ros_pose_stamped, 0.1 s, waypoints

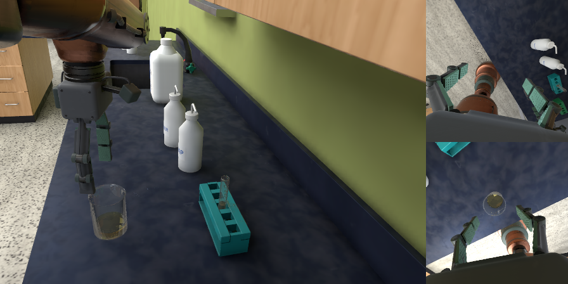R 308 -403 160, 0 0 -100, -87 -50 0, 100. L 587 -35 417, 0 0 -100, 0 -100 0, 138. Camera -41 -828 508, 79 40 -47, 49 -87 7
right_pose: {position: {x: 0.3081, y: -0.4034, z: 0.1602}, orientation: {x: -0.866, y: 0.500, z: 0.000, w: 0.000}}
right_gripper: {position: 0.1002}
left_pose: {position: {x: 0.5872, y: -0.0354, z: 0.4172}, orientation: {x: -1.000, y: 0.000, z: 0.001, w: 0.000}}
left_gripper: {position: 0.1380}

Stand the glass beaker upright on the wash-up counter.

right_pose: {position: {x: 0.3068, y: -0.4018, z: 0.1627}, orientation: {x: -0.866, y: 0.500, z: 0.002, w: -0.002}}
left_pose: {position: {x: 0.5879, y: -0.0357, z: 0.4173}, orientation: {x: -1.000, y: 0.000, z: 0.000, w: 0.000}}
